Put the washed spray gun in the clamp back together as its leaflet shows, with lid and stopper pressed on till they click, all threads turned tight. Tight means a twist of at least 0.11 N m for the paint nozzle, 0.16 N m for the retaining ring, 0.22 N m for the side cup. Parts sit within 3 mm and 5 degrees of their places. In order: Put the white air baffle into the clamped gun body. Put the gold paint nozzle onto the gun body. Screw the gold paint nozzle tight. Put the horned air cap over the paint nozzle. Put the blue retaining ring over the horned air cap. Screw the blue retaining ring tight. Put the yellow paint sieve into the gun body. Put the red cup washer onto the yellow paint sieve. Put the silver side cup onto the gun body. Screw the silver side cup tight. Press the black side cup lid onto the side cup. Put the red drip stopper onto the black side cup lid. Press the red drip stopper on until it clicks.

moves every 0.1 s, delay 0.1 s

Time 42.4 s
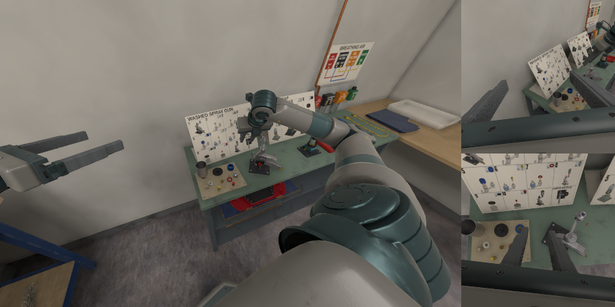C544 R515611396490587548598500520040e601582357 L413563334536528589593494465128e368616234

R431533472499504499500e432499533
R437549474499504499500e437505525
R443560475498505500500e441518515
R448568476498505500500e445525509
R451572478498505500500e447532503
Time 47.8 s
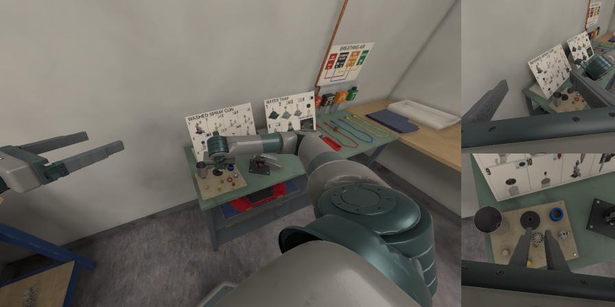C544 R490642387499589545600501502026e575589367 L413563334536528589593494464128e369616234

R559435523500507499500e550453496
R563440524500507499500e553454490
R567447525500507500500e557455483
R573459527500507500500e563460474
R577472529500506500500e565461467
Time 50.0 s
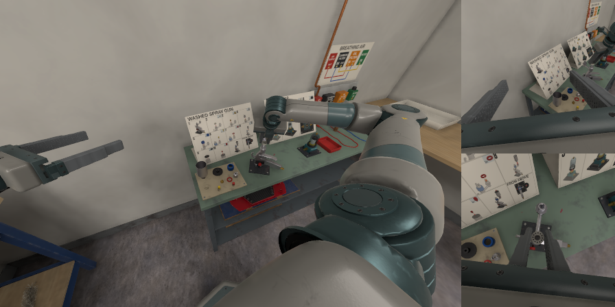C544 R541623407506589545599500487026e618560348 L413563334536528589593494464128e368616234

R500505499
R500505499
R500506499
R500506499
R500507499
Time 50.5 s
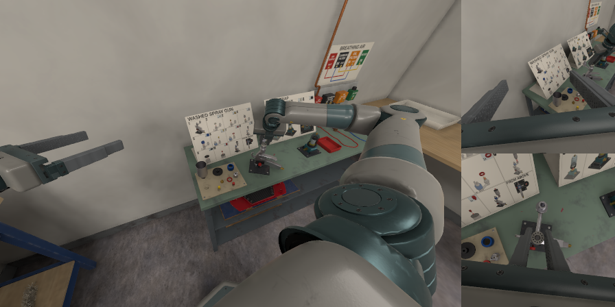C544 R541625407506589545599500487026e618561349 L413563334536528589593494464128e369616234

R500507499
R500506499
R500504499
hold
hold
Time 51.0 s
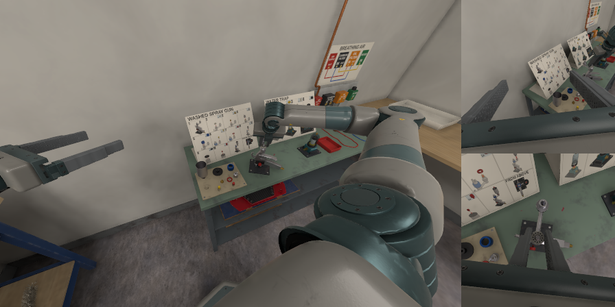C544 R541627407506589545599500487026e618561349 L413563334536528589593494464128e369616234

R500501498500500499514
R500500498
R500499499
hold
hold
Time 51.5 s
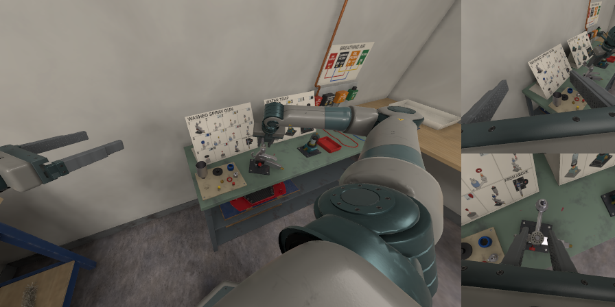C544 R541628407506589545599500487040e617562349 L413563334536528589593494464128e368616234

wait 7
R499498498
hold
hold
hold
R500490498
R497481497499498500500
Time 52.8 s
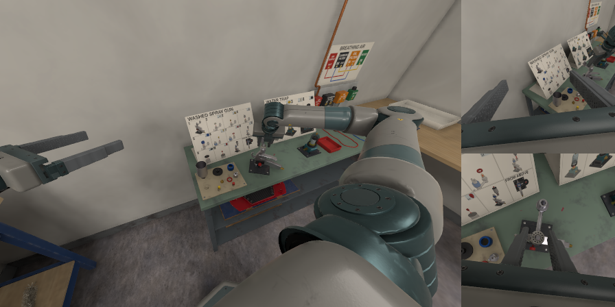C544 R541627407506589545599500487040e617562349 L413563334536528589593494464128e369616234

R481477489496490496500
R461480480492478491500
R441491471487465487500
R432503466484456484500e443526539
R432518466482450484500e442525536
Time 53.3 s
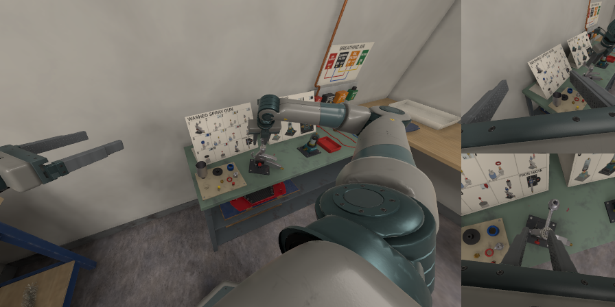C544 R532622403505591540600493504040e611564354 L413563334536528589593494465128e368616234

R436530466482446485500
R442540468482444487500
R446546470482443490500
R447551471483443492500
R447554470483443495500
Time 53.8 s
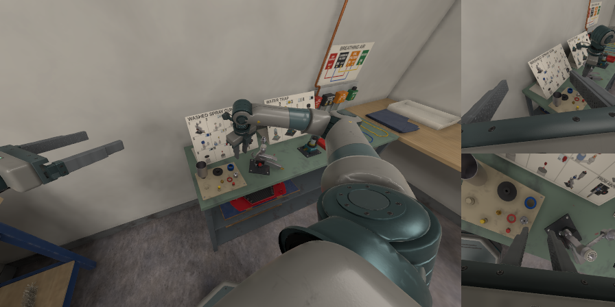C544 R507635390503598518565484574040e587576366 L413563334536528589593494465128e369616234

R447556471485447497500
R450555473487454499500
R463548479491467500500
R477538487495480501500
R489524493
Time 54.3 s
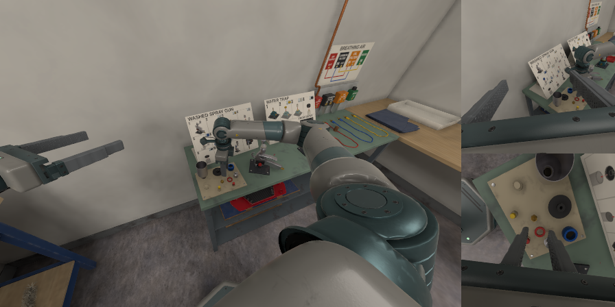C544 R490654381501600502512498599040e574585369 L413563334536528589593494465128e369616234

R496512496
R499504498
hold
R500500499
hold
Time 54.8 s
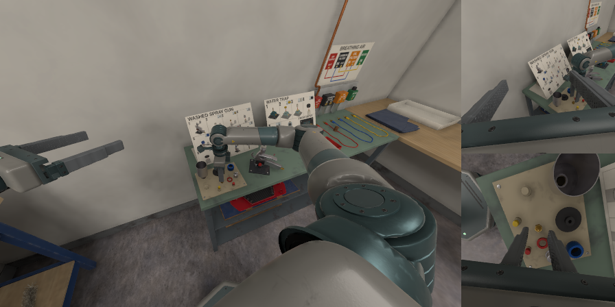C544 R487660379500600500504500600040e571589368 L413563334536528589593494465128e369616234

hold
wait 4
R500504500500500500489
R500510500
R500518499
R500524499
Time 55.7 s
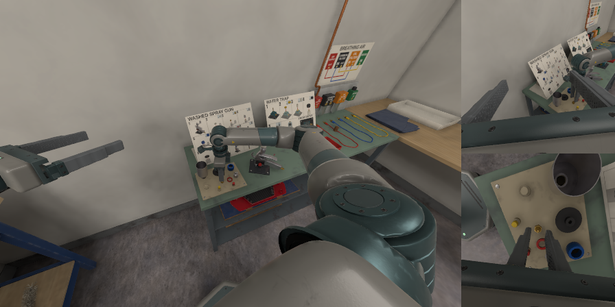C544 R487663379500600500504500600029e571590368 L413563334536528589593494464128e369616234

R500524499
R500520499
R500513499
hold
hold
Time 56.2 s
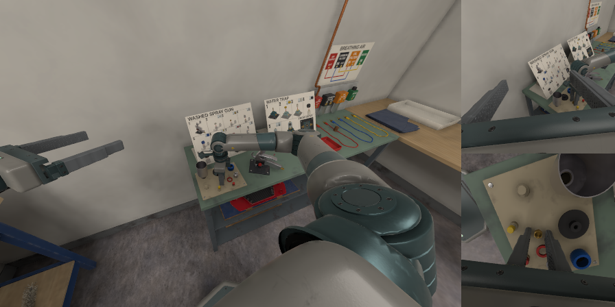C544 R487670379500600500504500600029e571593367 L413563334536528589593494465128e369616234

hold
hold
R501499499500500500471
hold
hold
hold
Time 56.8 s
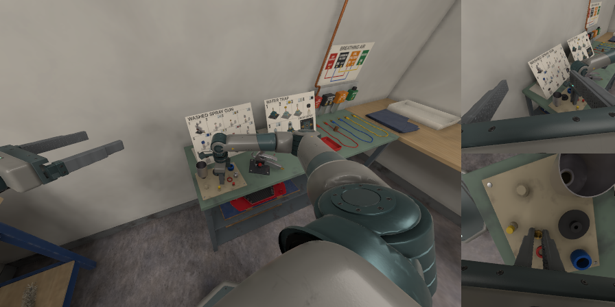C544 R487670379500600500504500600015e571593367 L413563334536528589593494464128e369616234

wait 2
R500491499500499500500
R502482500500497500500
R509468504500488500500
R518456508500476500500
R528447512499463500500
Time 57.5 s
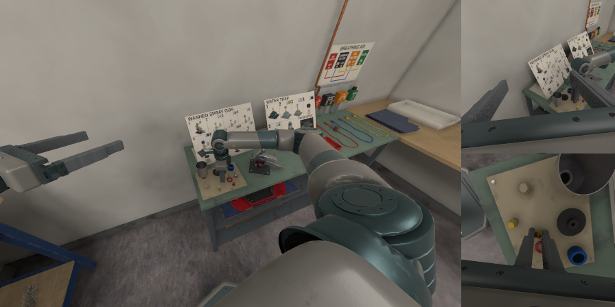C544 R488665380500600500498500600015e572591367 L413563334536528589593494464128e369616234

R535442516499454500500
R538443516499449500500
R538444516499446500500
R537447516500445500500e530465496
R535448516500445500500
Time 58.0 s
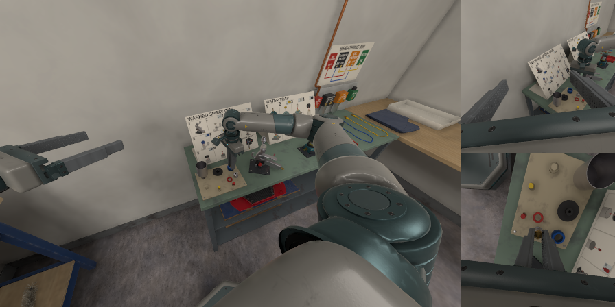C544 R501644386500600500441500581015e583578368 L413563334536528589593494464128e369616234

R535449515500445500500
R535450515499444500500
R538452516499444500500
R543457519499444500500
R551465522500445500500
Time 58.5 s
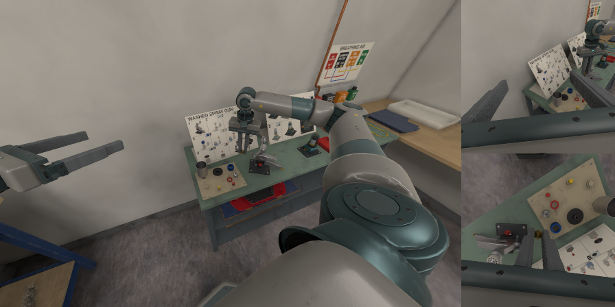C544 R515626393500600499402500521015e594566365 L413563334536528589593494464128e369616234

R558475526500446500500
R561487527500450500500
R559498526500457500500
R544508519501470500500
R527514511
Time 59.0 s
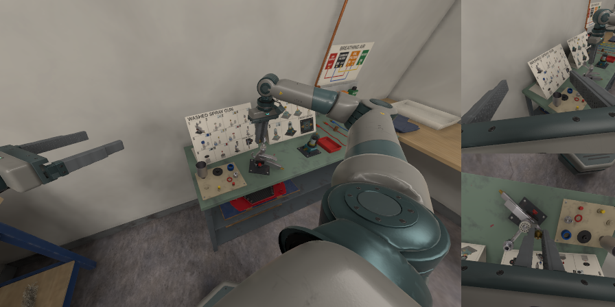C544 R536619403500600499410499457015e606560358 L413563334536528589593494464128e368616234

R513512505
R505508501
hold
hold
hold
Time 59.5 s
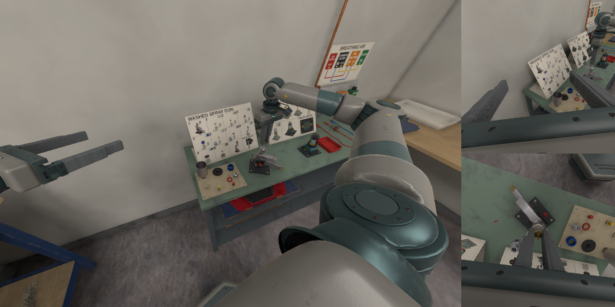C544 R541623405500600500414500448015e610560355 L413563334536528589593494465128e369616234

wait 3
R499498498
hold
hold
R499499498
R499500498
R500501498
R500502498
R500502498
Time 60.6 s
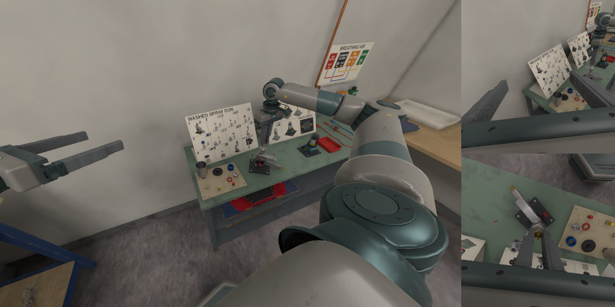C544 R540623405500600500414500448015e610560355 L413563334536528589593494464128e369616234

R500503498
R500504498
R500505498
R500506498
R500499499
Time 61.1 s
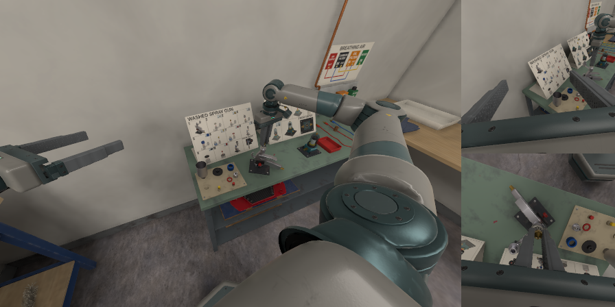C544 R540625405500600500414500448015e610561355 L413563334536528589593494464128e369616234

hold
hold
hold
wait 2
R499498498
hold
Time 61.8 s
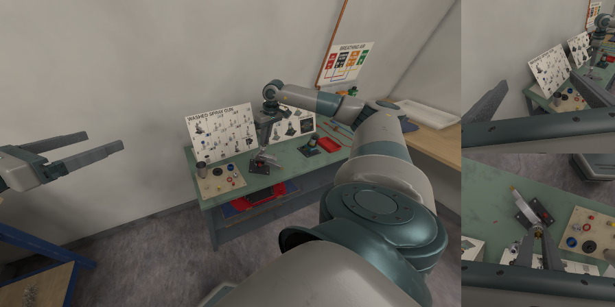C544 R540625405500600500414500448015e610561355 L413563334536528589593494464128e368616234

R500497498
R500498498
R500499498
R500502498
R500504498
R500506499
R500499499
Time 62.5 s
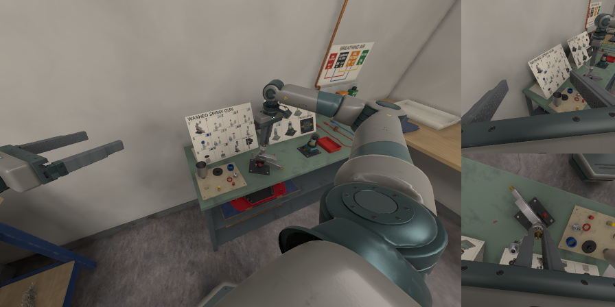C544 R541625405500600500414500448015e610561355 L413563334536528589593494465128e369616234

hold
hold
hold
hold
hold
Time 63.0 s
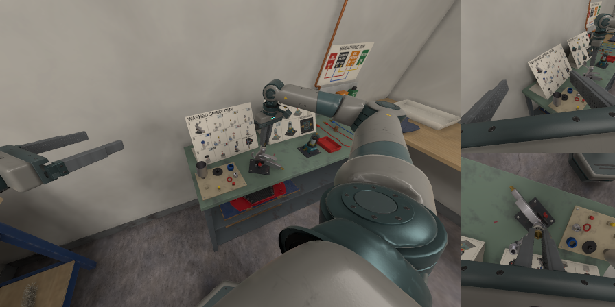C544 R541625405500600500414500448015e610561355 L413563334536528589593494464128e368616234

hold
R499497499
hold
R499499499
R499502499
R500505499
R500506499
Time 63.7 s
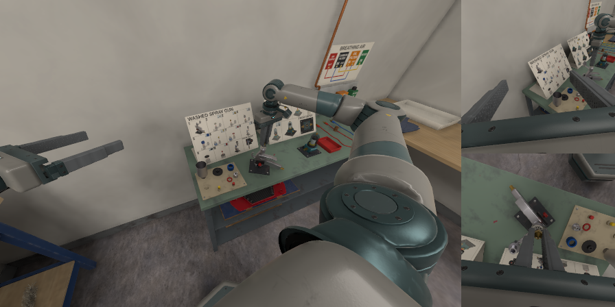C544 R540625405500600500414500448015e610561355 L413563334536528589593494465128e369616234

R500499499
hold
hold
hold
hold
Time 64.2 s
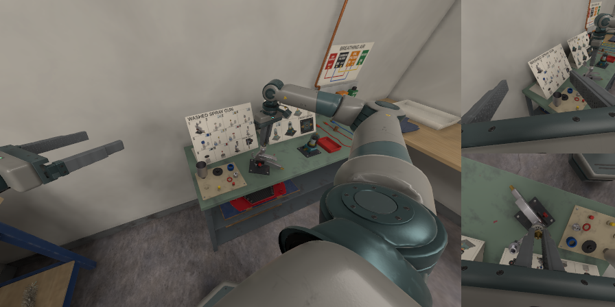C544 R540625405500600500414500448015e610561355 L413563334536528589593494464128e369616234

hold
R500499498
R500498497
hold
R500499497
R500501497
R499503498
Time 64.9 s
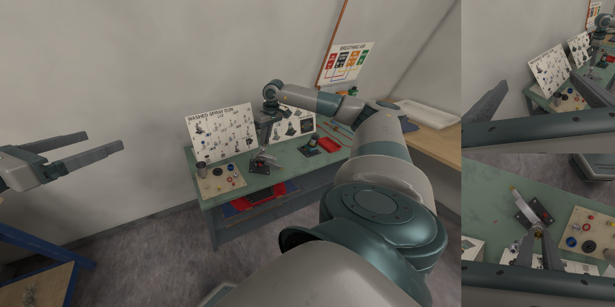C544 R540624405500600500414500448015e610561355 L413563334536528589593494464128e369616234

R499506498
R500499499
R500499498
hold
hold
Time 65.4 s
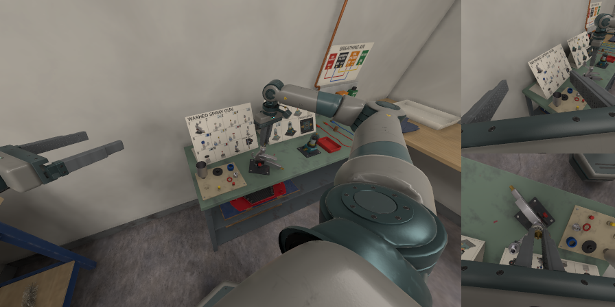C544 R540625405500600500414500448015e610561355 L413563334536528589593494465128e369616234

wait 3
R500498499
R501498499
hold
R501500499
R500502499
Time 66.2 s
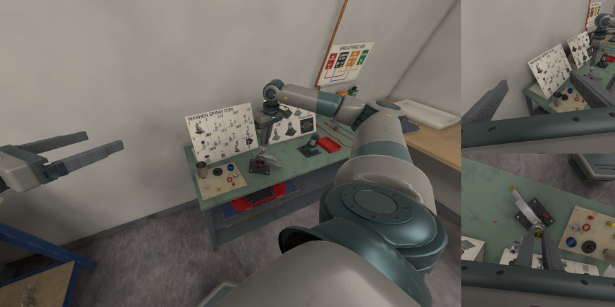C544 R541624405500600500414500448015e610561355 L413563334536528589593494464128e369616234

R500505499
R500506499
hold
R500499499
hold
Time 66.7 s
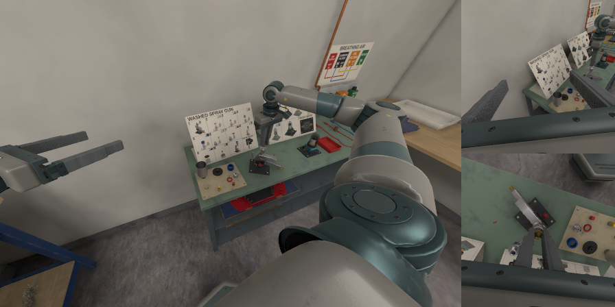C544 R541626405500600500414500448015e610561355 L413563334536528589593494464128e369616234

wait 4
R500499498500503500500
R500499498500521500500
R500499498500542500500
R500499498500560500500
R500499498500569499500
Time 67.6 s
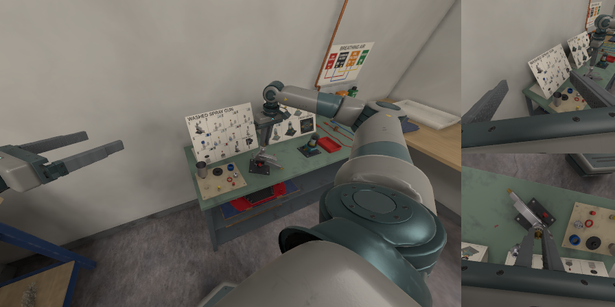C544 R541626405500600500405500470015e610561355 L413563334536528589593494464128e369616234

R500499498500573499500
R500499498500574499500
R500499499500574499500
R500499499500574499500
R500499499500574499500
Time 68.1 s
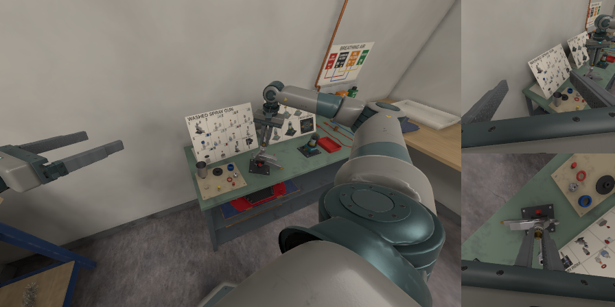C544 R541626405500600500420500560015e610562355 L413563334536528589593494464128e369616234

R500499499500575499500
R500499499500575499500e499499501
R500499499500574499500
R500499499500574499500
R500499499500574499500
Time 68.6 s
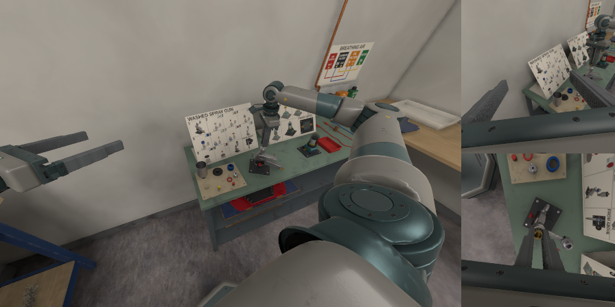C544 R541626405500600500505500600015e610562355 L413563334536528589593494465128e369616234

R500499499501575499500
R500499499501575499500
R500499499501575499500
R500499499500574499500
R500499499500574499500
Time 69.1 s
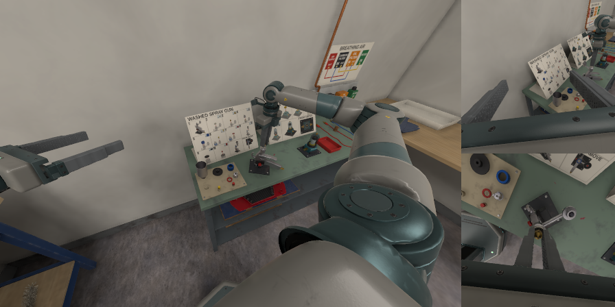C544 R541626405500600500585500552015e610562355 L413563334536528589593494464128e369616234

R500499498500574499500
R500499498500574499500e499499501
R500499498500574498500
R500499498500575498500
R500499498500575498500
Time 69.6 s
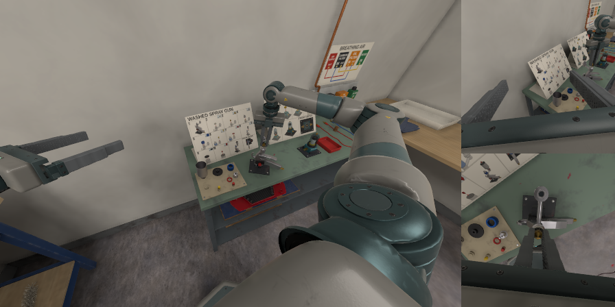C544 R541626405499600500595500468015e610562355 L413563334536528589593494464128e369616234

R500499498500575499500
R500499498500574499500
R500499498500574499500
R500499498500571499500
R500499498500553499500
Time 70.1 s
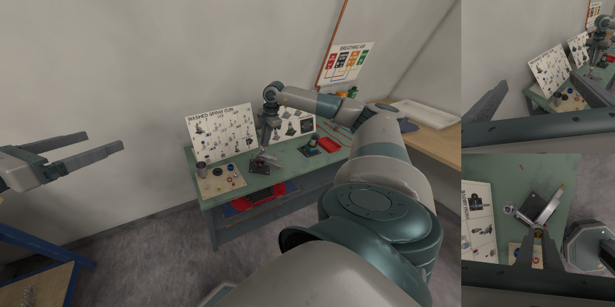C544 R541626405500600500527500404015e610563355 L413563334536528589593494464128e369616234

hold
R500499498500514499500
hold
hold
hold
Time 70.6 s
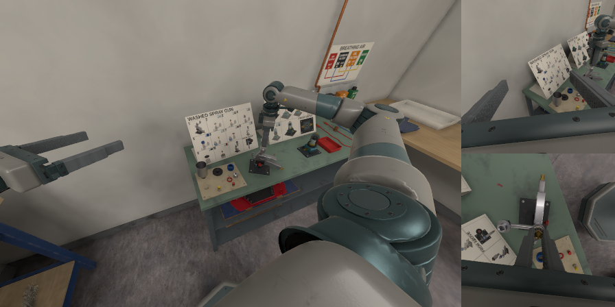C544 R541626405500600500480500402015e610563355 L413563334536528589593494465128e369616234

hold
R500499498500500500512
hold
hold
hold
R500498499500496500500
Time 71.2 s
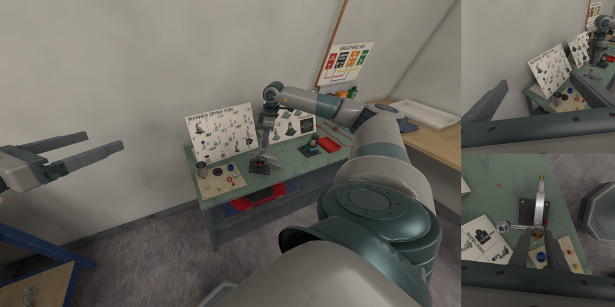C544 R541626405500600500480500402027e610563355 L413563334536528589593494465128e369616234

R500498499500478500500
R500498499500456500500
R499498499500438501500e498498502
R499499499500428501500
R500498499500425501500
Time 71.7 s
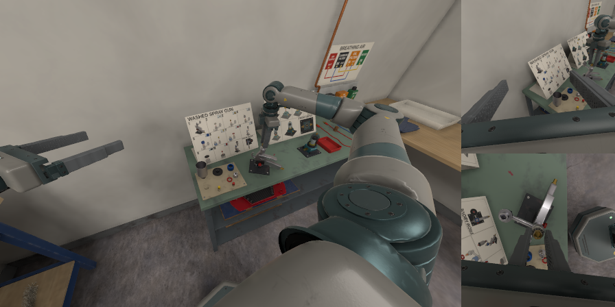C544 R541626405500600499523499403027e610563355 L413563334536528589593494465128e369616234

R500498499500424501500
R500499498500424501500
R500499498500423501500
R500499498500423501500
R500498498500423501500
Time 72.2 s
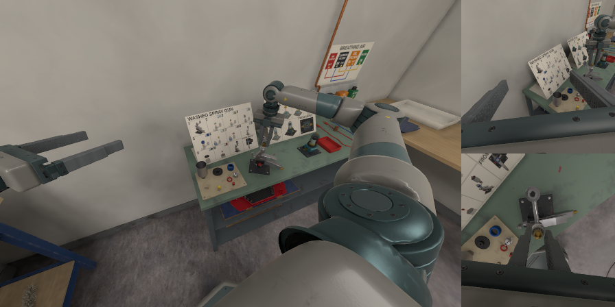C544 R541626405500600499597500476027e610562355 L413563334536528589593494464128e368616234

R500498499500423501500
R500498499500423501500e499498501
R500498499500423501500
R500498499500423501500
R500498498500423501500
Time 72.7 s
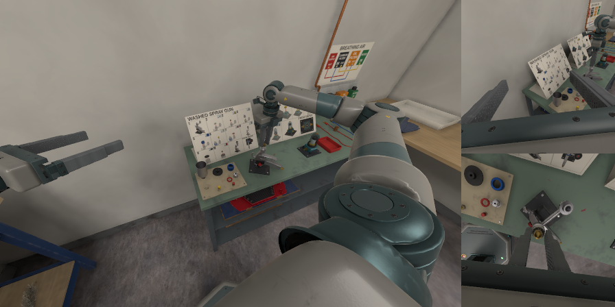C544 R541626405500600499579501562027e610562355 L413563334536528589593494464128e368616234

R500498498500423501500
R500498498500423501500
R500499498500424501500
R500499499500424501500
R500499499500423500500
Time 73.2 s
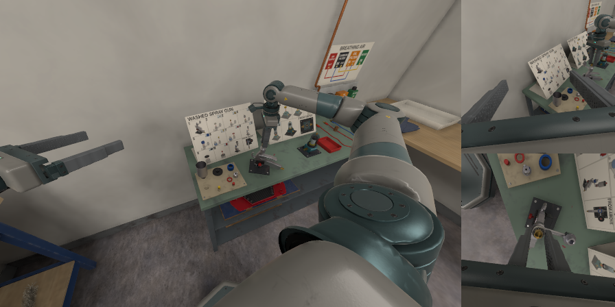C544 R541626405500600499490501599027e610562355 L413563334536528589593494464128e369616234

R500498499500423500500e498498502
R499498498500423500500
R499498498500423501500
R499498498500423501500
R500498499500423501500
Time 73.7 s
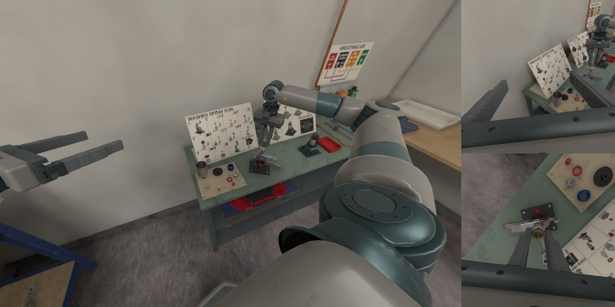C544 R541625405500600500406500535027e610561355 L413563334536528589593494465128e369616234

R500498499500427501500
R500498499500446500500
R500499498500468500500
hold
R500499498500495500500
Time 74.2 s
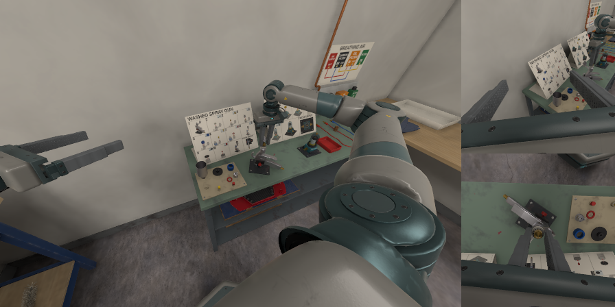C544 R541625405500600500404500471027e610561355 L413563334536528589593494464128e368616234

hold
hold
hold
R500499499500500500473
hold
hold
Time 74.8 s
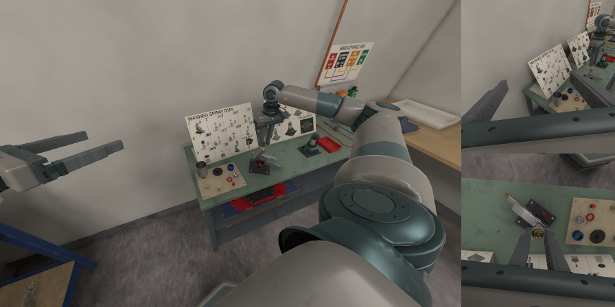C544 R541625405500600499405500468016e610561355 L413563334536528589593494464128e368616234

hold
R500499499500504500500
R500499499500522499500
R500499499500544499500
R500499499500562499500
R500499499501572499500
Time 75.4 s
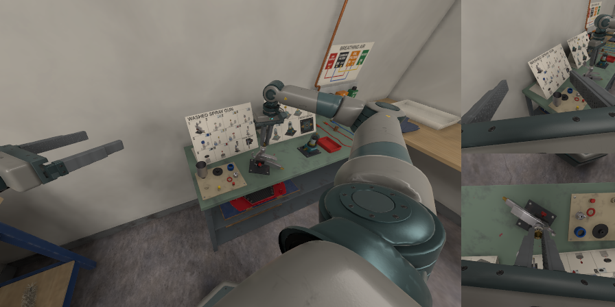C544 R541625405500600499401500484015e610562355 L413563334536528589593494465128e368616234

R500499499501575499500e499498501
R500499499501576499500
R500499499500577499500
R500499499500577499500
R501499499500577499500
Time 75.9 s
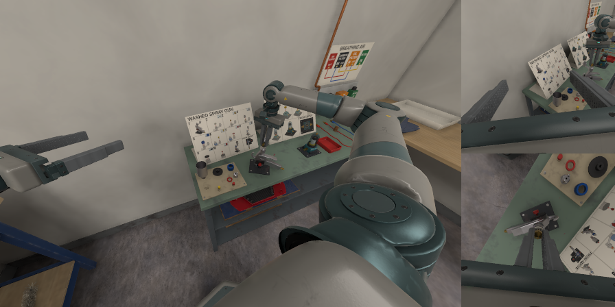C544 R541626405500600499438500579015e610561355 L413563334536528589593494464128e369616234

R501499498500577499500
R501499498500577499500
R501499498500577499500
R501499498500577498500
R501499498500577498500
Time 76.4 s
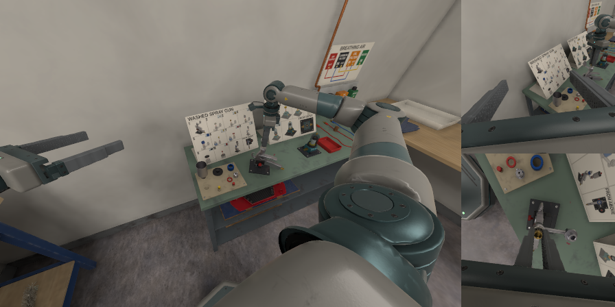C544 R541626405499600500534501594015e611562355 L413563334536528589593494464128e369616234

R501499498500577498500
R500499498500577499500
R500499498500577499500e498498502
R500499498500577499500
R500499497500577499500
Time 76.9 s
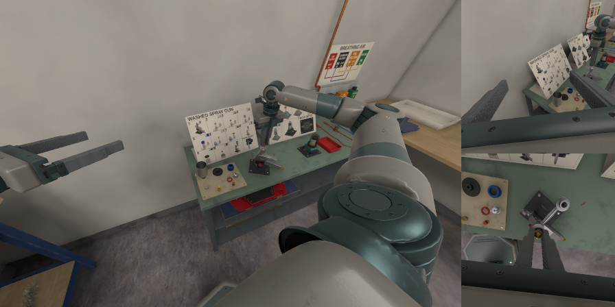C544 R541626405499600500598501522015e610562355 L413563334536528589593494464128e369616234

R500499497500577499500
R500499497500577499500
R500499497499577499500
R500499498499577499500
R500499498499576499500
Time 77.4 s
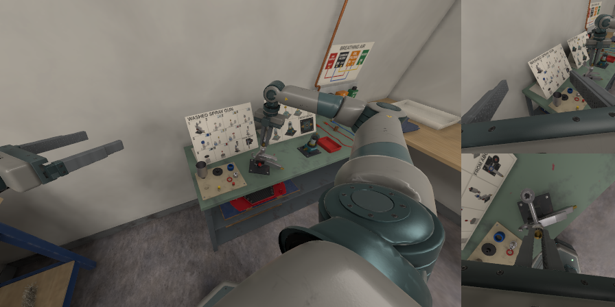C544 R541626405499600500570501429015e611562354 L413563334536528589593494464128e368616234

R500499498500576499500
R499499498500573499500
R499499498500555499500
hold
hold
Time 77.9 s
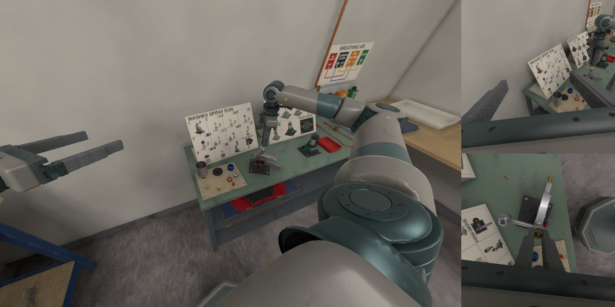C544 R541626405500600500487500401015e610563355 L413563334536528589593494465128e368616234

R499499498500505500500
hold
hold
hold
R499499498500500500512
